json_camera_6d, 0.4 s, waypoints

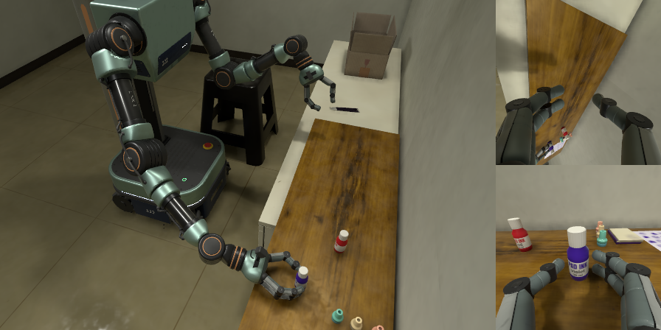R 128 293 838, 95 32 -5, -26 65 -71, 40, tips 0 -29 145, 12 28 146, -12 28 146. L 286 -231 1226, 48 86 16, 83 -39 -40, 41, tips 0 30 145, 12 -29 147, -12 -29 147. Camera 1240, 0 -73 -68
{"right": {"position": [0.128, 0.293, 0.838], "rotation": [0.199, -0.686, -0.700, -0.256, 0.653, -0.713], "gripper": 0.040, "thumb": [0.000, -0.029, 0.145], "index": [0.012, 0.028, 0.146], "middle": [-0.012, 0.028, 0.146]}, "left": {"position": [0.286, -0.231, 1.226], "rotation": [0.285, -0.328, 0.901, 0.829, -0.388, -0.404], "gripper": 0.041, "thumb": [0.000, 0.030, 0.145], "index": [0.012, -0.029, 0.147], "middle": [-0.012, -0.029, 0.147]}}

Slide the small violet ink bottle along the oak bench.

{"right": {"position": [0.128, 0.294, 0.836], "rotation": [0.200, -0.686, -0.700, -0.257, 0.653, -0.713], "gripper": 0.028, "thumb": [0.000, -0.023, 0.145], "index": [0.012, 0.020, 0.147], "middle": [-0.012, 0.020, 0.147]}, "left": {"position": [0.286, -0.231, 1.226], "rotation": [0.285, -0.328, 0.901, 0.829, -0.388, -0.404], "gripper": 0.042, "thumb": [0.000, 0.030, 0.145], "index": [0.012, -0.029, 0.147], "middle": [-0.012, -0.029, 0.147]}}
